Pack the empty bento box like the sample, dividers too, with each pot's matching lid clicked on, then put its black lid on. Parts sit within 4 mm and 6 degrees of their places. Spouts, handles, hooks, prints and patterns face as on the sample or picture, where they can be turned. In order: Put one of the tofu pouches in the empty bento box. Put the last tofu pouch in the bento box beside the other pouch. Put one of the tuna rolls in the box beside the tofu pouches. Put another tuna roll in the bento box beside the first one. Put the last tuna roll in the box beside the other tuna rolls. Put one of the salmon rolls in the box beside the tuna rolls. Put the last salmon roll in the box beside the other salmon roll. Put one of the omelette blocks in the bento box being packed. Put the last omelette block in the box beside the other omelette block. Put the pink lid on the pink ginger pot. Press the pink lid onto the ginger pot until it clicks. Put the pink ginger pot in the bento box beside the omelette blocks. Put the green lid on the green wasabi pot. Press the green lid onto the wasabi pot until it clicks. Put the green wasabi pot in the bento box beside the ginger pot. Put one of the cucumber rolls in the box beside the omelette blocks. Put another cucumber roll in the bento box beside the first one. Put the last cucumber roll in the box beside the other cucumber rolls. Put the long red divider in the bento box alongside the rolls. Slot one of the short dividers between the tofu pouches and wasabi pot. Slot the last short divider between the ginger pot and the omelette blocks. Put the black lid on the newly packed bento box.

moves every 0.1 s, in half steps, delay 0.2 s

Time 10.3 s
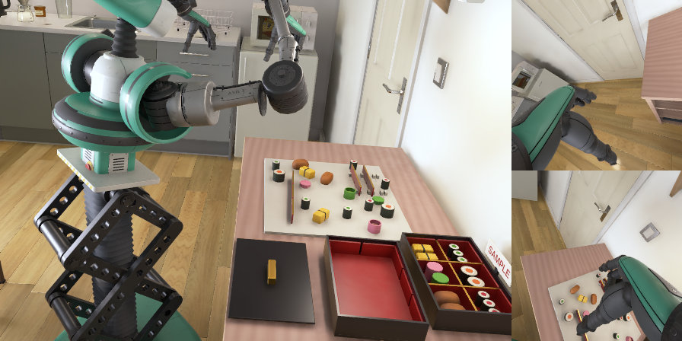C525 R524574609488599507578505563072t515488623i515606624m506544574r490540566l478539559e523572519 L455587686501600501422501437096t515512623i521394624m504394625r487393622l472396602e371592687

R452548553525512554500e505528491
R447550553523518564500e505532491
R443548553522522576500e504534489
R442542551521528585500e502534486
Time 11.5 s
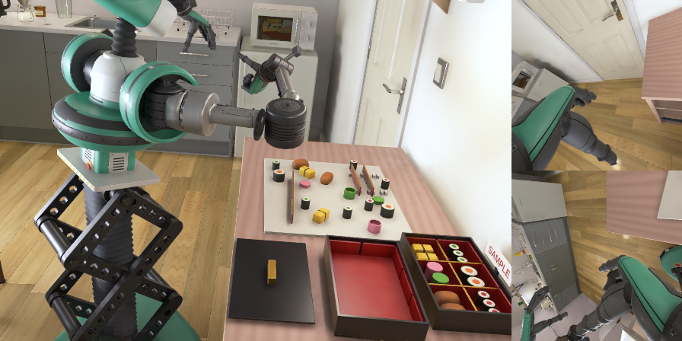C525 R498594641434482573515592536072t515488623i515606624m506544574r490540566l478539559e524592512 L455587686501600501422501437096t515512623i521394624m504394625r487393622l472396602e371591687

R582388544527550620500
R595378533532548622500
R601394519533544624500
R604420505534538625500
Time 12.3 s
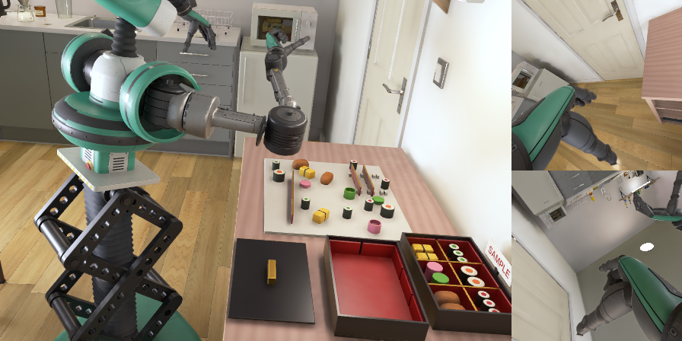C525 R537565652571465561435499576072t515488623i515606624m506544574r490540566l478539559e526599522 L455587686501600501422501437096t515512623i521394624m504394625r487393622l472396602e371591687

R547538478528532613500e499512536
R529550478525532607500e498510534
R511556477523532602500e498510534
R496556478518532595500e497508532
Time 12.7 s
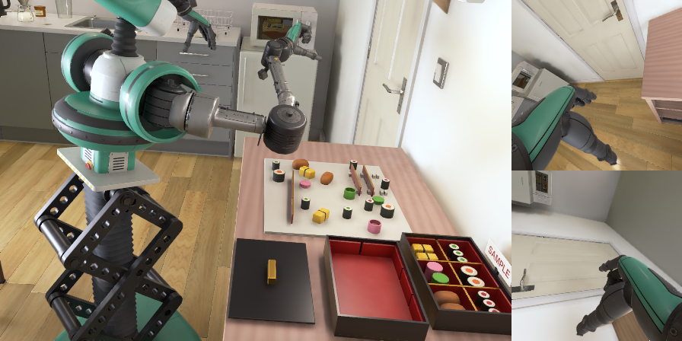C525 R552571648587527541481443580072t515488623i515606624m506544574r490540566l478539559e526601529 L455587686501600501422501437096t515512623i521394624m504394625r487393622l472396602e371591687

R485558476512532587500e498508529
R476554476507530578500e497506528
R471552476504530571500e496508526
R472552473500530562500e496506520
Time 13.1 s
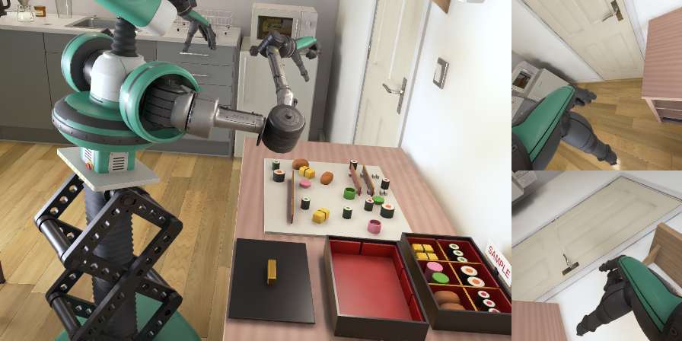C525 R551586642558576530542441569072t515488623i515606624m506544574r490540566l478539559e525603535 L455587686501600501423501437096t515512623i521394624m504394625r487393622l472396602e371591687

R481568465493532556500e496510511
R497590455487538548500e497518497
R514608445481540540500e496522486
R522608442478538530500e497522479
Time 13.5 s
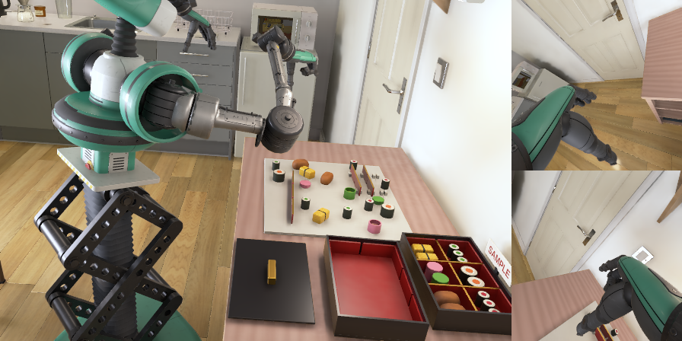C525 R545599636522595521577469555072t515488623i515606624m506544574r490540566l478539559e524605539 L455587686501600501422501437096t515512623i521394624m504394625r487393622l472396602e371591687

R521592446481532520500e497518479
R515570456484526512500e499514483
R509542472490518507500e499506489
R502520486e500504496
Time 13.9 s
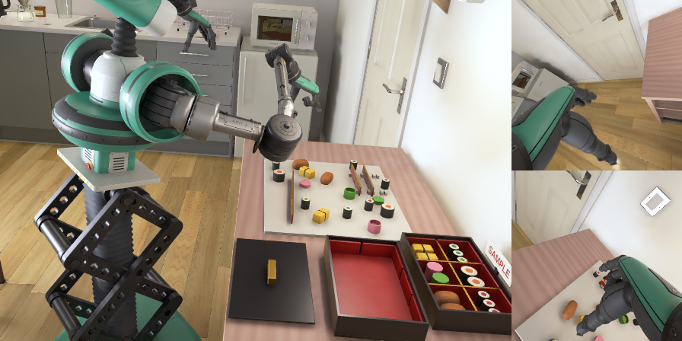C525 R548621624503600505594495534072t515488623i515606624m506544574r490540566l478539559e524610535 L455587686501600501422501437096t515512623i521394624m504394625r487393622l472396602e371591687

R500504496498502501500
hold
hold
hold
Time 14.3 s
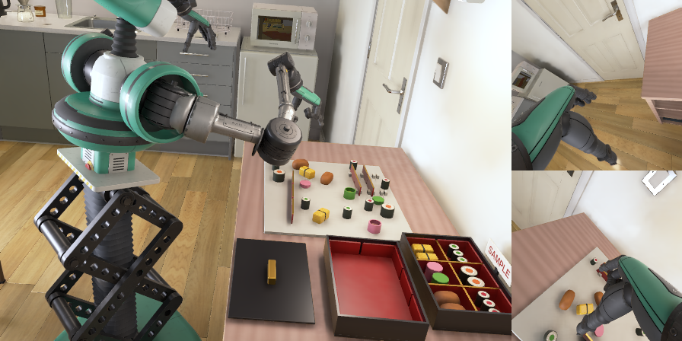C525 R549627620500600500596500526072t515488623i515606624m506544574r490540566l478539559e523611533 L455587686501600501422501437096t515512623i521394624m504394625r487393622l472396602e371591687

R500498500
hold
R500496500
hold
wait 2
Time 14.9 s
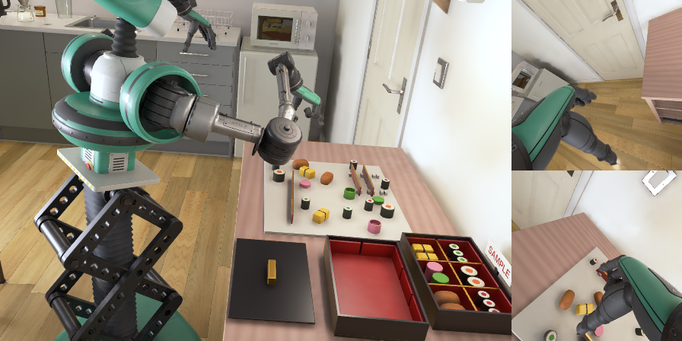C525 R549627620500600500596500526072t515488623i515606624m506544574r490540566l478539559e524611533 L455587686501600501422501437096t515512623i521394624m504394625r487393622l472396602e371591687

R500516500t500505501i500495501 L493512503500498500500
R500534500t500511502i500489502 L484528509500496500500
R500558500t500512501i500488501 L471548518500492500500
R500578500t500510500i500491500 L461564525500488500500
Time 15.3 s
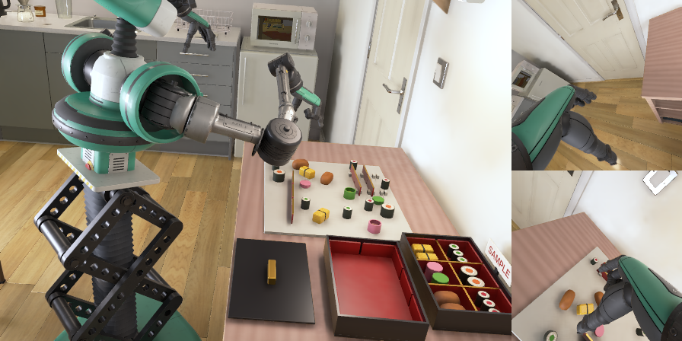C525 R549629620500600500596500526067t515491624i515602625m506544574r490540566l478539559e523611533 L455589686501600501423501436096t515512623i521394624m504394625r487393622l472396602e370592687

R500588500t500509501i500490501m500500499r500500499l501500499 L453578528500486500500
R497584499t499500500i500499500m501500500r500501500l501500500 L452584529500486500500
R499564498t500501500i500499500m500500501 L453580528500486500500
R500542500t501515499i501486499m500500499r500500499l500500499 L459570526499488498500
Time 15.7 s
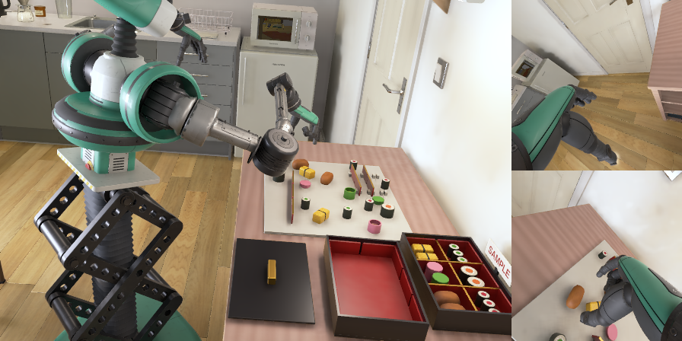C525 R549645620500600500596500526047t515504625i515588626m506544574r490540566l479539559e522617530 L446603692500600501429501430096t515512623i521394624m504394625r487393622l472396602e355593682

R500520500t500499500i500499500m499500500r500499500l500500501 L469552519499490498500
Rt500502500i500499500 L480534514500494500500
R500500500500498500500t499494500i499508500m500500501r500500501l500500501 L490516507
Rt500498499
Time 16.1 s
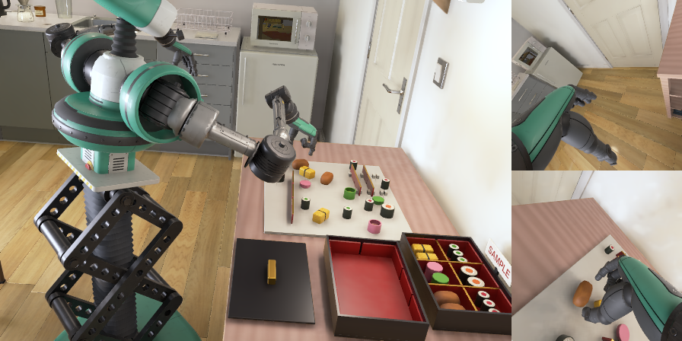C525 R549653620500600500596500526040t515508625i516583626m506544574r490540566l479539559e520621529 L439616696501600501434501425096t515512623i521394624m504394625r487393622l472396602e339586673

hold
hold
hold
Re505488496
R500498500e513470494
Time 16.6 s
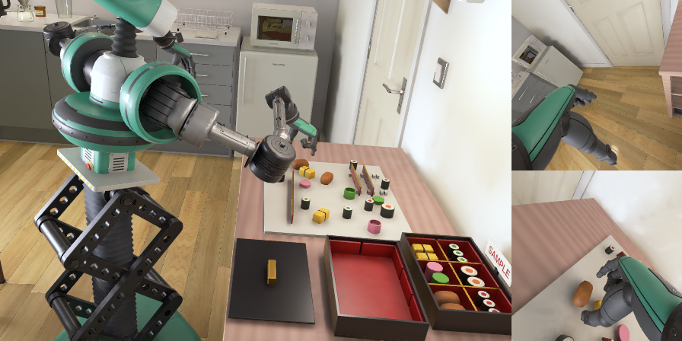C525 R549653620500600500596500527046t515506624i515588626m506544575r490540566l479539560e520621529 L438618697501600501435501424096t515512623i521394624m504394625r487393622l472396602e337585671

Re516454492
Re518448492
R500498500e517444494
Re514446496
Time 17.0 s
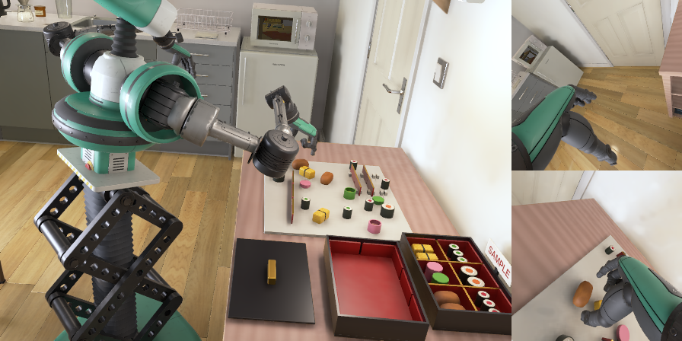C525 R549653620500600500596500527046t515505624i515588626m506544575r490540566l479539560e522616528 L438618697500600501435501424096t515512623i521394624m504394625r487393622l472396602e337585672

Re512444497
Re510446502
R500500500e508448503 L500500500
Re504460500
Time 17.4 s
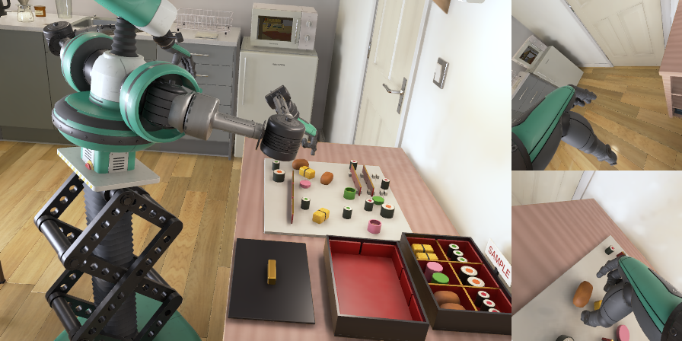C525 R549653620500600500596500527046t515505624i515588626m506544575r490540566l479539560e525604527 L438618697501600501435501424096t515512623i521394624m504394625r487393622l472396602e337585671

hold
hold
R503510503502500499500
R505520506
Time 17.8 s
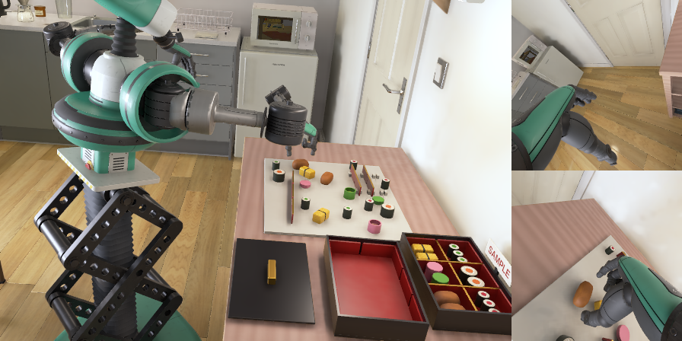C525 R549653620500600500596500527046t515505624i515588626m506544575r490540566l479539560e526596528 L438618697501600501435501424096t515512623i521394624m504394625r487393622l472396602e337585672

R503534505
R501542502
R500536500
R500522500
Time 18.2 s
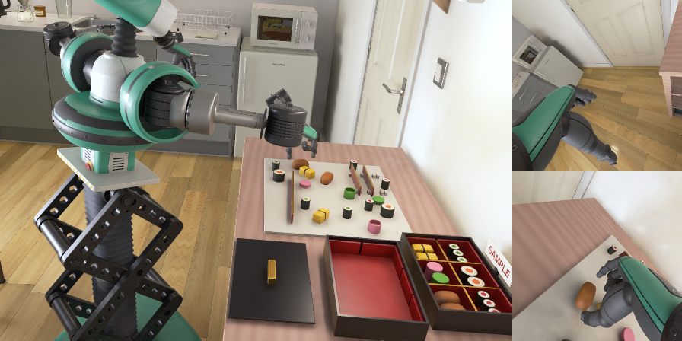C525 R550657621500600501596500527046t515505624i515588626m506544575r490540566l479539560e526598528 L438618697501600501435501424096t515512623i521394624m504394625r487393622l472396602e337585672

R500510500
hold
hold
hold
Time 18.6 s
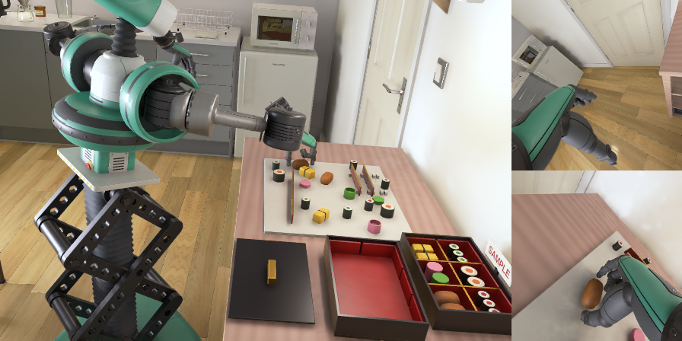C525 R550662621500600501596500527046t515505624i515588626m506544575r490540566l479539560e526601529 L438618697501600501435501424096t515512623i521394624m504394625r487393622l472396602e337585672

Rt500506500i500497500
hold
Rt500506500i500497500
Rt500505500i500496500
hold
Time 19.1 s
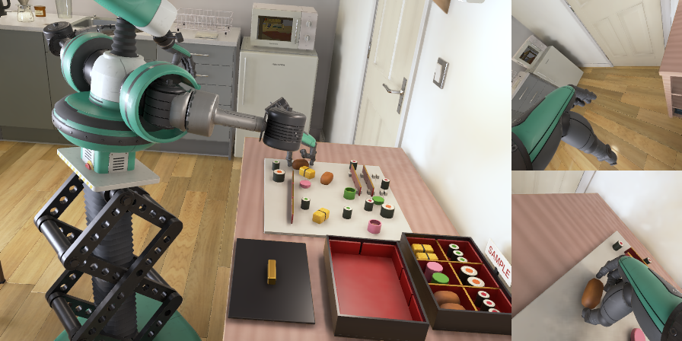C525 R550662621500600501596499527039t515510624i515586626m506544575r490540566l479539560e526601529 L438618697501600501435501424096t515512623i521394624m504394625r487393622l472396602e337585672

Rt500503500i500496500
Rt500501500i500499500
Rt500504500i500496500m500500497r500500498l500500498
R500490500r500500497
R499474498t500505500i500495500m500500497r500500497l501500497
R501454488m500500497r500500497e502476486
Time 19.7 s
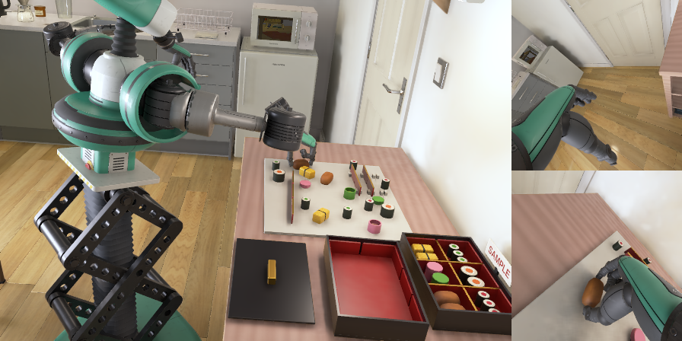C525 R550662621500600501596499527035t515514624i515583626m506544574r490540566l479539559e526601529 L438618697501600501435501424096t515512623i521394624m504394625r487393622l472396602e337585672

R502434471m500500497r500500497l500500498e502468466
R504438443500502500500t501505500i501495500m500500497r500501498l500501498e498470444
R508464413501504502500
R512486393501506502500
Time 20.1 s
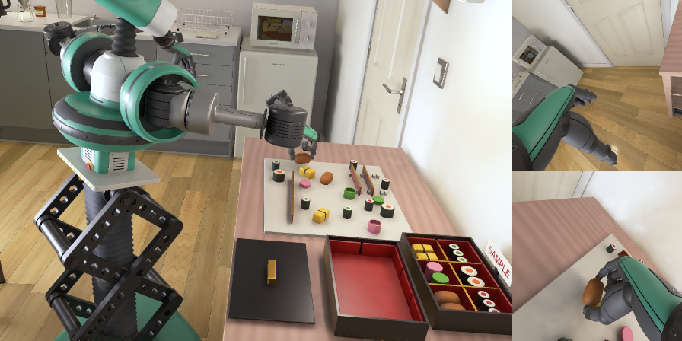C525 R550654618501600501596499527033t515515624i515582626m506544569r491540562l479539556e526597525 L438618697501600501435501424096t515512623i521394624m504394625r487393622l472396602e337585672

R512496387498506501500i500495499r499501499l500500499
R510500388498506501500
R511500389500506500500
R512498389500506500500
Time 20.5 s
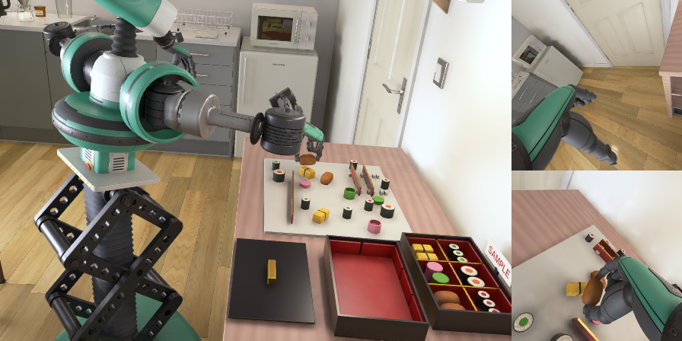C525 R552649598500600501597499523032t515515625i515581626m506544568r490541561l479540555e523594506 L438618697501600501435501424096t515512623i521394624m504394625r487393622l472396602e337585672

R512498387498506501500
R510500388498504501500
R510500388498504501500t500506499i501495500
R511498389500506500500
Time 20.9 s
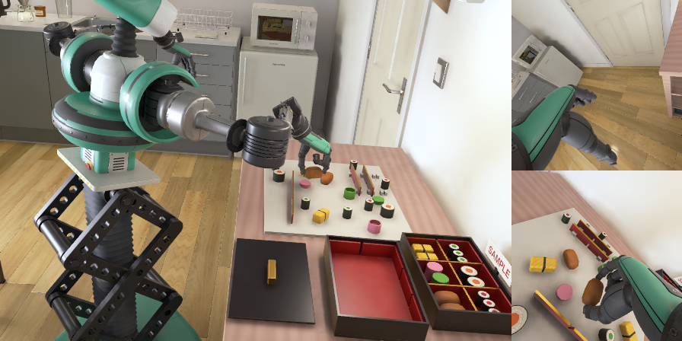C525 R555649574500600502598499519032t515515625i515580625m506544568r490541560l478540554e512593485 L438618697501600501435501424096t515512623i521394624m504394625r487393622l472396602e337585672

R512498389500506500500
R512500387498506501500e419494445
R512498387498506501500e418498452
R511498389500506500500
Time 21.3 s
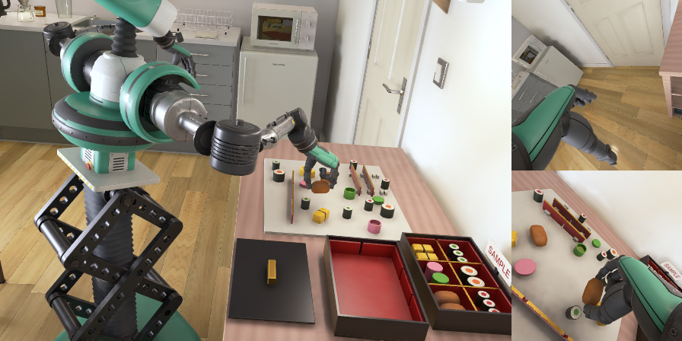C525 R557649551500600502599499515031t515516624i516581625m506544568r490541560l478540554e496590469 L438618697501600501435501424096t515512623i521394624m504394625r487393622l472396602e337585672

R511498389499506498500
R510500388498506501500
R510500388498506501500e434494480
R512498389500506500500e440498486
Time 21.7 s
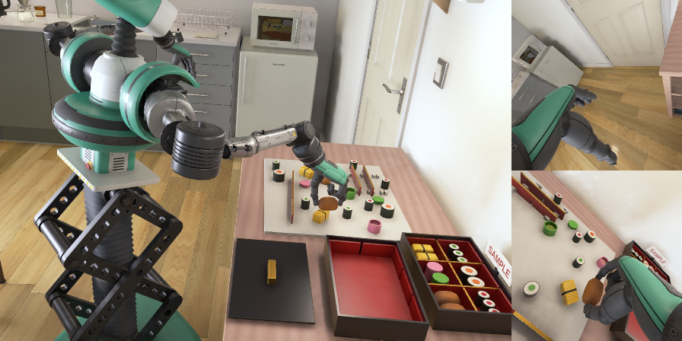C525 R560649527501600501599499511031t515516624i516580625m506544568r490541560l478540554e479589460 L438618697501600501435501424096t515512623i521394624m504394625r487393622l472396602e337585672

R512498389500506500500e446496488
R512498389500506500500e455494492
R510500388499506498500e463496495
R510500388499506498500e472500497
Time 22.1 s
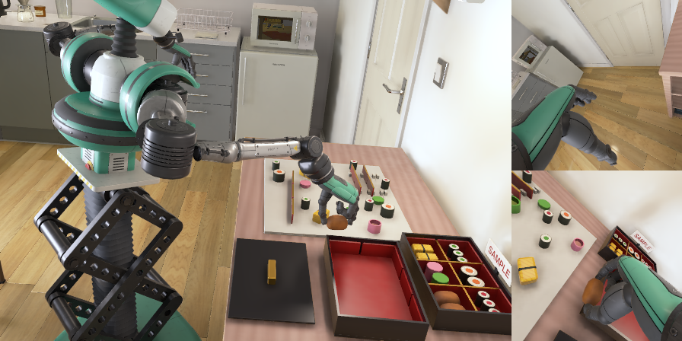C525 R562649504500600501600499507031t515517624i516580625m506544568r490541560l478540554e466587457 L438618697501600501435501424096t515512623i521394624m504394625r487393622l472396602e337585672

R511498389500506500500e477500497
R511500389498506501500e484504499
R512498389e493508499
R512496387500506500500e502510499
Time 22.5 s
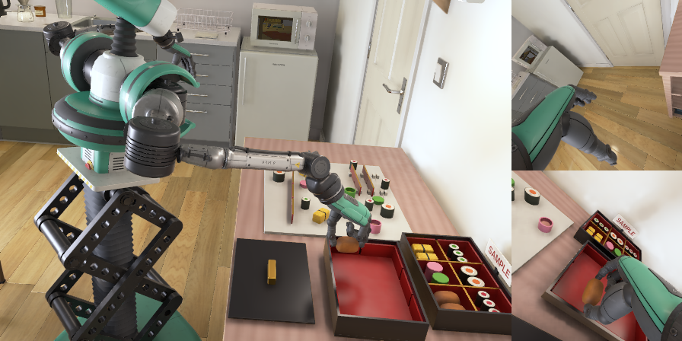C525 R565649480501600501600499503030t515517624i516580625m506544568r490541560l478540554e459587456 L438618697501600501435501424096t515512623i521394624m504394625r487393622l472396602e337585672

R510498388500506500500e504514500
R510500392500506500500
R510500398497506499500
R509498419
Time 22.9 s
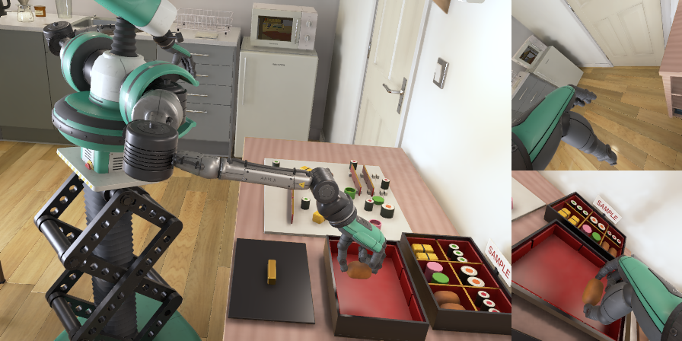C525 R567649456501600501600499499030t515517624i516580625m506544568r490541560l478540554e459589456 L438618697501600501435501424096t515512623i521394624m504394625r487393622l472396602e337585672

R504498443
R503498468500502500500
R500500487
L500500500
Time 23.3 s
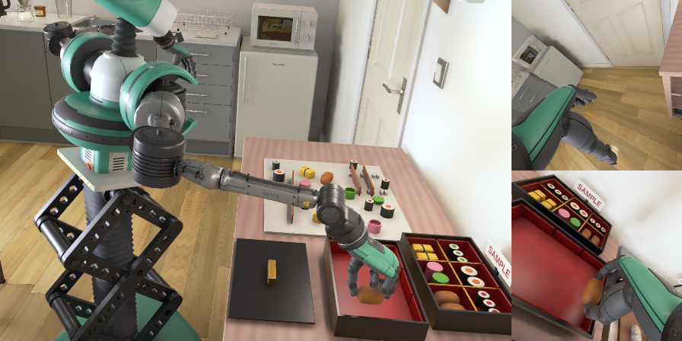C525 R569649439501600500600499496030t515517624i516580625m506544568r490541560l478540554e463592456 L438618697501600501435501424096t515512623i521394624m504394625r487393622l472396602e337585672

hold
R500498500
R500508500
R498524501498502501500
R498542501499504503500
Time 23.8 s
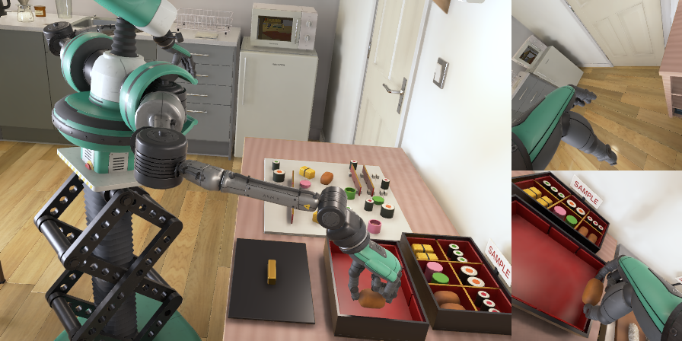C525 R569649437501600501600499495030t515517624i516580625m506544568r490541560l478540554e464592456 L438618697501600501435501424096t515512623i521394624m504394625r487393622l472396602e337585672

R498556501
R500554500
R501538502
R501520502
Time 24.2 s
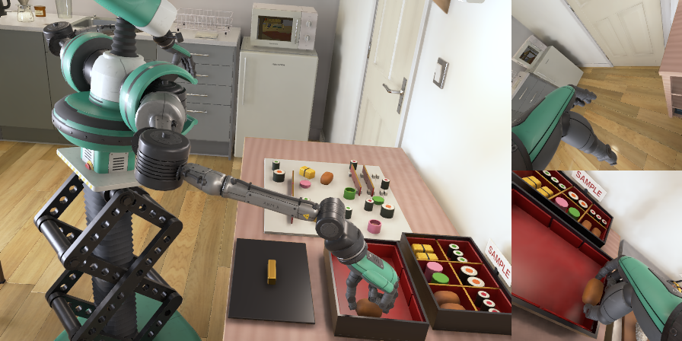C525 R569657437500600500600500493030t515517624i516580625m506544568r490541560l478540554e465593457 L438618697501600501435501424096t515512623i521394624m504394625r487393622l472396602e337585672

R498506501
hold
hold
hold
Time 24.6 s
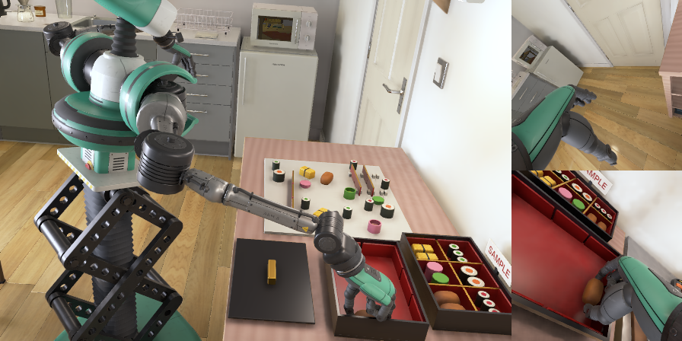C525 R569663437500600500600500493030t515517624i516580625m506544568r490541560l478540554e466595457 L438618697501600501435501424096t515512623i521394624m504394625r487393622l472396602e337585672

Rt501502500i500498500
Rt500499500i500499500
Ri500501500
Rt500499500i500502500
Rt500498500i500503500
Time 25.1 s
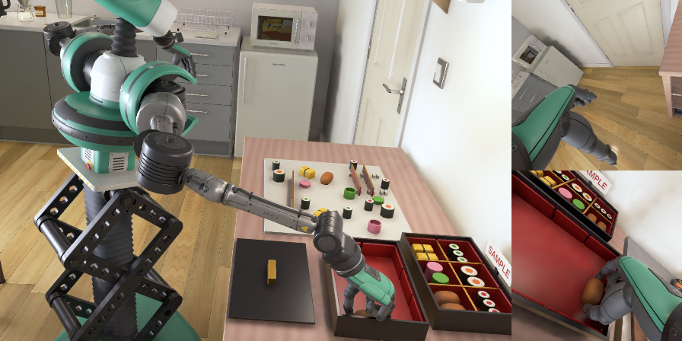C525 R569663437500600500600500493031t516516624i516580625m506544568r490541560l478540554e465595457 L438618697501600501435501424096t515512623i521394624m504394625r487393622l472396602e337585672

Rt500497500i500503500
Rt500494500i500504500m500500503r500500502l500500502
R500500500i500502500m500500504r500499503
Rm500500505r500498503l500500503
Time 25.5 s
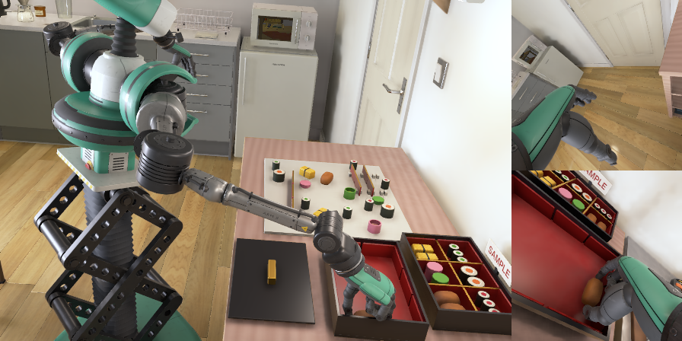C525 R569663437500600500600500493035t515513624i516584625m506544568r490541560l478540554e465595457 L438618697501600501435501424096t515512623i521394624m504394625r487393622l472396602e337585672

Rr500499503
R503498501499498503500m500500502l500500502
R503496503497498508500m500500501r500500502
R505492502494498516500r500501502
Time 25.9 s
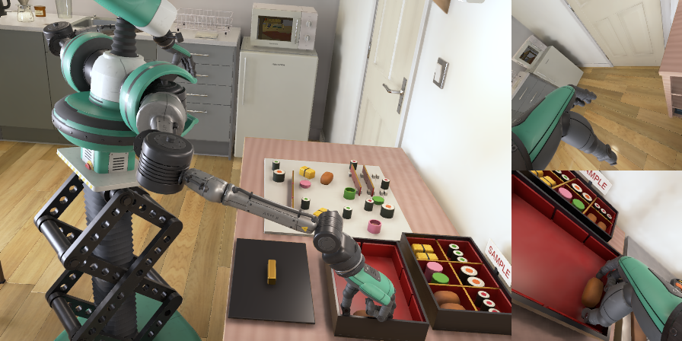C525 R569663437500600500600500493041t516509624i516586625m506544573r490540564l478540557e465595457 L438618697501600501435501424096t515512623i521394624m504394625r487393622l472396602e337585672

R508490503490496527500l501499501
R511490504489496534500
R511490504488496536500
R511490504486496537500
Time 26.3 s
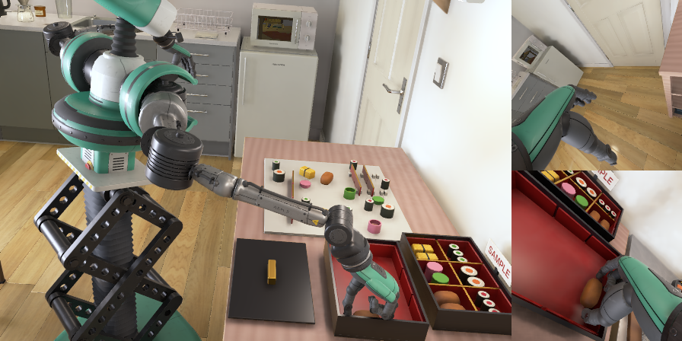C525 R570661437489599496599511495041t516508624i516586625m506544574r490540566l478540559e471592458 L438618697501600501435501424096t515512623i521394624m504394625r487393622l472396602e337585672

R508492503486494537500
R505492502488496532500
R501494502491496524500
R494496501496498515500
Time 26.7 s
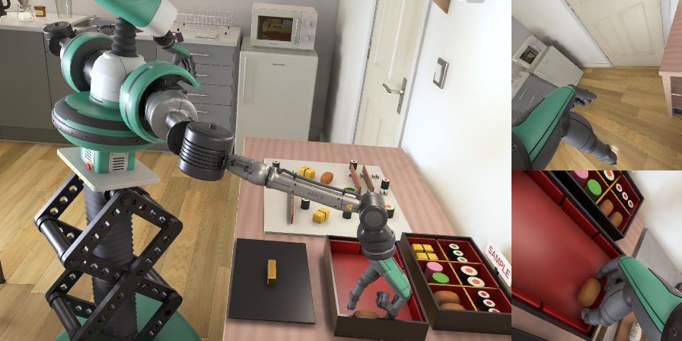C525 R571659438464592486593536497041t516508624i516586625m506544574r490540566l479539559e486590463 L438618697501600501435501424096t515512623i521394624m504394625r487393622l472396602e337585672

R486498502499498507500
R480498500
R480498500
R487500500
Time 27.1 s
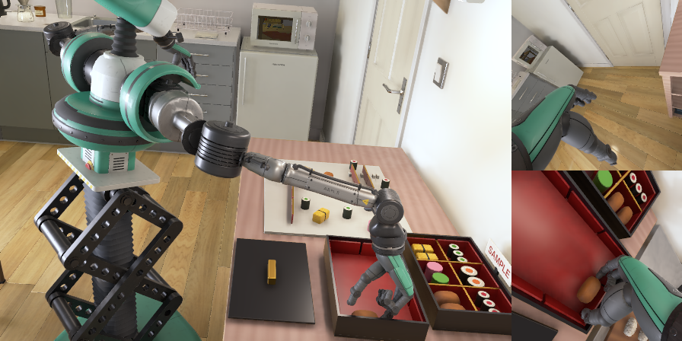C525 R569658438453586482588547497041t516508624i516586625m506544574r490540566l479539559e491590466 L438618697500600501435501424096t515512623i521394624m504394625r487393622l472396602e337585672

hold
hold
hold
hold
